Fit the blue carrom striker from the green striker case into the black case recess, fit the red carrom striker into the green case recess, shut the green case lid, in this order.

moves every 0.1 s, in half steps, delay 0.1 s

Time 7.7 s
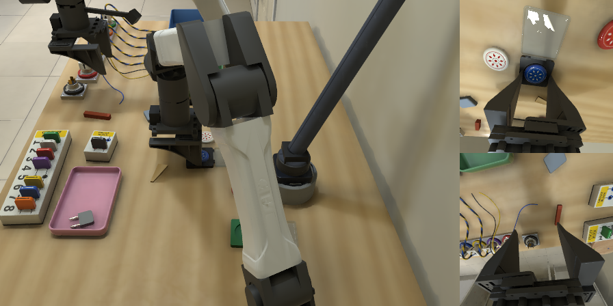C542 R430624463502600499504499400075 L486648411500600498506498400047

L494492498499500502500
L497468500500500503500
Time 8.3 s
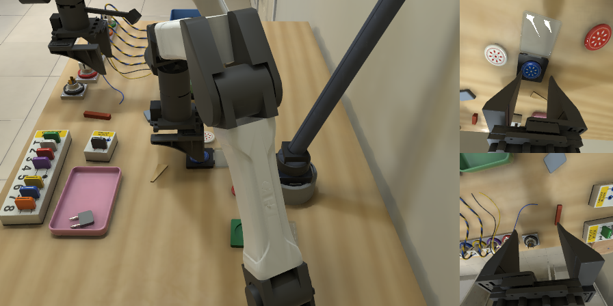C542 R430624463502600499504499400075 L489641408501600497512497401052

L573474432506464499500
L577494428503464500500
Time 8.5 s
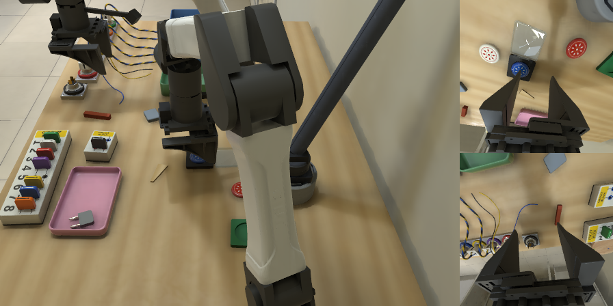C542 R430624463502600499504499400075 L495637403500600499523499403056

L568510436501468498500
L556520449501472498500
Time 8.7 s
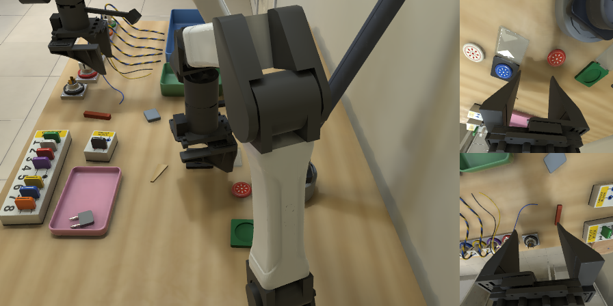C542 R430624463502600499504499400075 L502637395501600499535499406056

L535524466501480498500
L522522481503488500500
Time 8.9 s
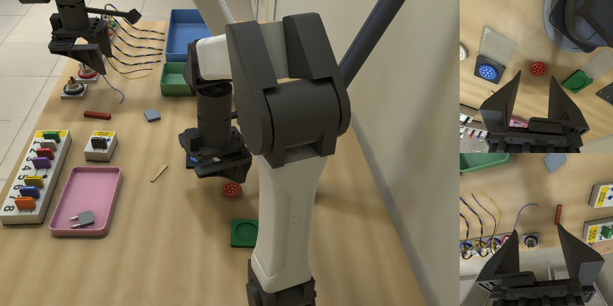C542 R430624463502600499504499400075 L506640391501600499543498410056

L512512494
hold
